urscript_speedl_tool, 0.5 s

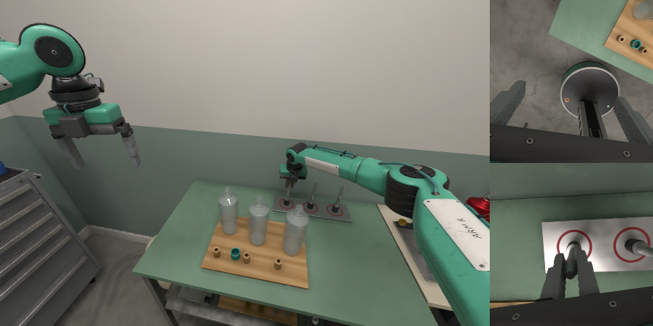R 210 567 695, 2 97 26, 100 0 -7, 14. L -301 222 350, 0 100 0, 100 0 6, 110. Base. Camera 701, 0 54 84, 100 0 0

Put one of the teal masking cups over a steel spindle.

speedl(in_tool([0.001, 0.001, 0.002, 0.00, 0.00, 0.00]), a=5) # right
rq_move(152) # right
speedl(in_tool([0.000, 0.000, 0.000, 0.00, 0.00, 0.00]), a=5) # left
rq_move(0) # left
set_base([0.000, 0.000, 0.000])
